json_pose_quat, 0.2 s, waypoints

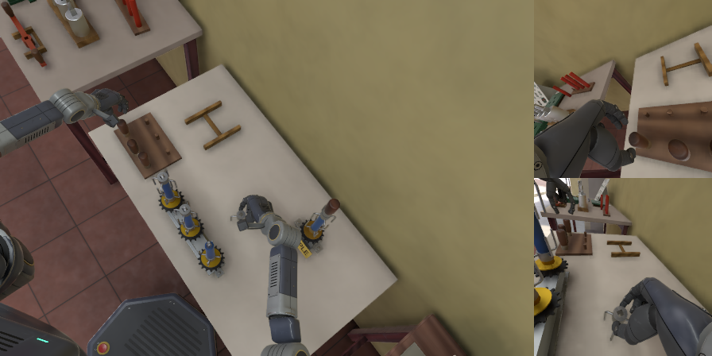R 538 2 806, -26 33 -91, 79 61 0, 14, tips 15 26 125, 15 67 125, 7 44 74, -10 40 66, -22 39 60. L 535 494 868, 0 0 -100, -97 -25 0, 42, tips 15 -19 124, 24 -75 125, 7 -75 125, -10 -40 66, -21 -39 59. Base. Camera 232 -172 1946, 37 15 -92, 59 -80 10
{"right": {"position": [0.538, 0.002, 0.806], "rotation": [0.193, -0.429, -0.877, -0.094], "gripper": 0.014, "thumb": [0.015, 0.026, 0.125], "index": [0.015, 0.067, 0.125], "middle": [0.007, 0.044, 0.074], "ring": [-0.010, 0.040, 0.066], "little": [-0.022, 0.039, 0.060]}, "left": {"position": [0.535, 0.494, 0.868], "rotation": [0.001, 0.792, -0.610, 0.000], "gripper": 0.042, "thumb": [0.015, -0.019, 0.124], "index": [0.024, -0.075, 0.125], "middle": [0.007, -0.075, 0.125], "ring": [-0.010, -0.040, 0.066], "little": [-0.021, -0.039, 0.059]}, "base": [0.000, 0.000, 0.000]}

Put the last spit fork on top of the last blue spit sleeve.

{"right": {"position": [0.539, 0.002, 0.806], "rotation": [0.193, -0.425, -0.880, -0.091], "gripper": 0.000, "thumb": [0.017, 0.044, 0.120], "index": [0.017, 0.051, 0.120], "middle": [0.007, 0.044, 0.070], "ring": [-0.010, 0.040, 0.062], "little": [-0.020, 0.039, 0.056]}, "left": {"position": [0.535, 0.493, 0.868], "gripper": 0.041}}
